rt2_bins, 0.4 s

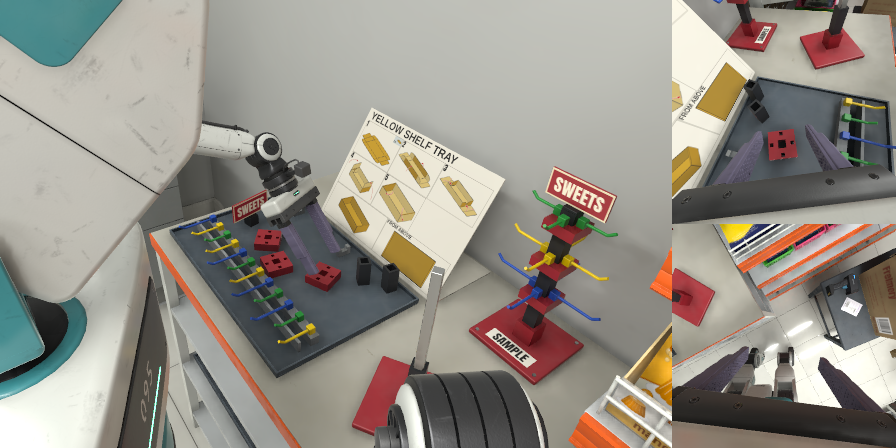R 334 -133 277, 0 0 -100, -17 -98 0, 128. L 379 568 76, 44 -37 -82, -64 -76 0, 78. Base. Camera 239 -263 763, 16 80 -58, 99 -17 4

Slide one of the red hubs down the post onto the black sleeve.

0 128 128 128 128 128 128 0 126 137 118 128 128 127 100 128 128 128
